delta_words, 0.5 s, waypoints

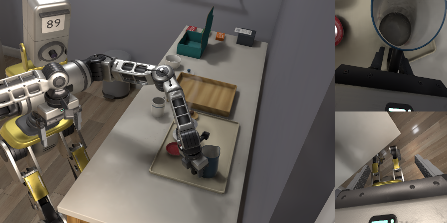R -258 733 835, 0 100 0, -68 0 -73, 110. L 208 968 946, 27 94 22, 62 1 -79, 33. Base. Camera 1005, 6 59 80, 100 -10 0

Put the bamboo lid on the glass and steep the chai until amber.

R right 0 L up 26 B500500500
